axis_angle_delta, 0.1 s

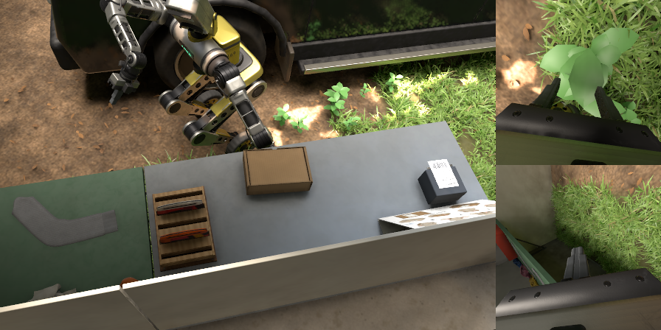R 492 36 774, 67 0 -74, -74 0 -67, 0. L -98 378 227, -8 5 -100, 96 28 -6, 66. Base. Camera 737 1195 2146, -33 -38 -87, -81 59 5

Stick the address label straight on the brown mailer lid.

right position: 0.0 0.0 -0.1; gripper: 0.0
left position: 1.0 1.2 -0.4; rotation: -0.28 -0.47 0.83 9.0; gripper: 4.0
base: 0.0 0.0 0.0
